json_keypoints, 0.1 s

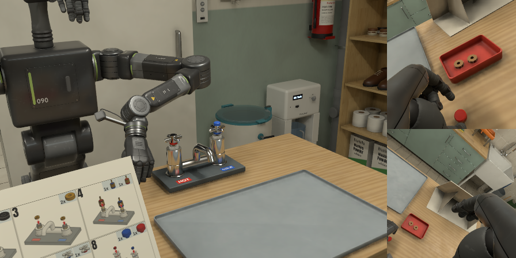R 436 39 1340, 0 0 -100, 100 0 0, 96, tips 15 -12 123, 21 106 124, 4 106 125, -13 107 122, -28 104 102. L 513 93 892, 4 -29 -95, -99 7 -7, 23, tips 15 -21 124, 15 -73 126, 6 -44 74, -10 -40 66, -21 -39 59. Camera 1453 -177 1402, -84 43 -34, 46 88 -4
{"right": {"points": [435.3, 39.5, 1460.5, 377.6, 38.9, 1340.3, 493.6, 39.0, 1340.6], "thumb": [14.9, -12.0, 123.1], "index": [21.1, 105.6, 124.2], "middle": [3.9, 106.2, 125.3], "ring": [-12.5, 106.7, 121.6], "little": [-28.2, 104.4, 102.2]}, "left": {"points": [507.8, 128.8, 1006.7, 491.6, 95.0, 890.7, 534.2, 91.8, 893.6], "thumb": [14.6, -20.6, 124.3], "index": [15.3, -73.2, 125.7], "middle": [6.4, -43.7, 74.1], "ring": [-10.0, -40.0, 66.1], "little": [-21.2, -39.1, 59.4]}}

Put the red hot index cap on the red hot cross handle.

{"right": {"points": [434.9, 39.3, 1460.6, 377.4, 38.9, 1340.4, 493.4, 38.9, 1340.8]}, "left": {"points": [511.4, 117.0, 1012.8, 492.1, 96.0, 894.2, 534.1, 88.1, 896.6], "thumb": [14.7, -20.6, 124.3], "index": [15.2, -73.0, 125.7], "middle": [6.3, -43.9, 73.8], "ring": [-10.1, -40.4, 65.7], "little": [-21.6, -39.4, 59.0]}}
